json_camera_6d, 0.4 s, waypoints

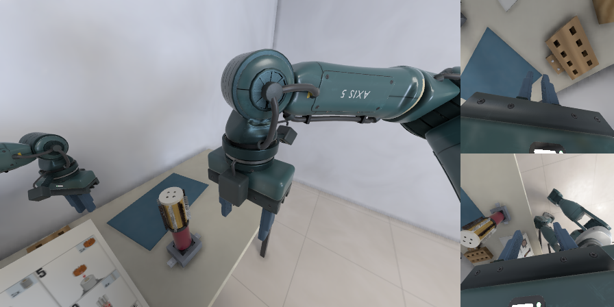R 24 112 263, -1 87 49, 80 30 -52, 64. L -438 164 466, 0 87 49, -100 5 -8, 18. Base. Head -9 29. Camera 530, 0 -87 -49
{"right": {"position": [0.024, 0.112, 0.263], "rotation": [0.597, -0.390, 0.702, 0.802, 0.298, -0.517], "gripper": 0.064}, "left": {"position": [-0.438, 0.164, 0.466], "rotation": [0.089, 0.487, -0.869, -0.996, 0.047, -0.075], "gripper": 0.018}, "base": [0.000, 0.000, 0.000], "head": [-0.151, 0.514]}

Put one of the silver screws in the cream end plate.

{"right": {"position": [0.023, 0.112, 0.263], "rotation": [0.596, -0.391, 0.701, 0.803, 0.298, -0.517], "gripper": 0.064}, "left": {"position": [-0.514, 0.209, 0.502], "rotation": [-0.342, 0.468, -0.815, -0.940, -0.169, 0.297], "gripper": 0.018}, "base": [0.000, 0.000, 0.000], "head": [-0.151, 0.514]}
